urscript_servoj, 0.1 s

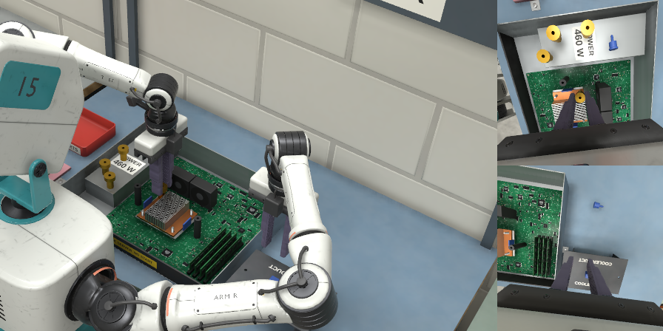R joints 123 59 -106 103 -70 99 -138, 428 -306 100, 0 0 -100, 3 -100 0, 34. L joints 127 8 -121 86 -49 72 154, 453 17 55, 0 0 -100, 100 5 0, 23. Torso joints 219. Base. Camera -529 -819 1265, 64 40 -66, 58 -81 7
servoj([2.1534, 1.0270, -1.8432, 1.7971, -1.2271, 1.7280, -2.4135]) # right
rq_move(187) # right
servoj([2.2252, 0.1315, -2.1126, 1.5061, -0.8561, 1.2644, 2.6925]) # left
rq_move(209) # left
set_torso([0.219])
set_base([0.000, 0.000, 0.0000])

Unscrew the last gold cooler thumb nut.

servoj([2.1536, 1.0284, -1.8433, 1.7983, -1.2274, 1.7277, -2.4137]) # right
servoj([2.2226, 0.1318, -2.1072, 1.5059, -0.8598, 1.2676, 2.6705]) # left
rq_move(187) # left
set_base([0.000, 0.000, -0.0001])
